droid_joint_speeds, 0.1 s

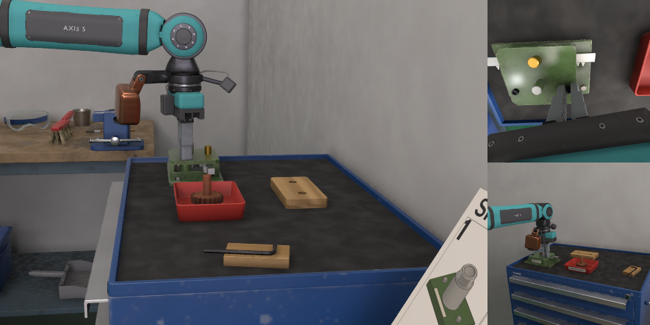R joints 11 4 89 0 86 164, 690 -125 1017, 0 0 -100, 8 -100 0, 9. Camera 494 -1310 1277, 25 94 -23, 97 -25 1

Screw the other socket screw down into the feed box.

[0.00, 0.00, 0.00, 0.00, 0.00, 0.00, 1.00]
